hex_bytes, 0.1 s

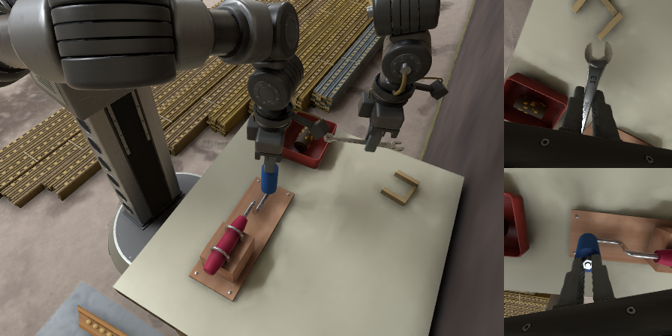R 37 553 444, 0 100 0, -17 0 -99, 11. L 245 531 482, 0 100 0, -18 0 -98, 12. Base. Camera 682, 0 79 62, 100 0 0

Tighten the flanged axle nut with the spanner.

8008008007FD802AB5FF9800800800800800800FFF800800800
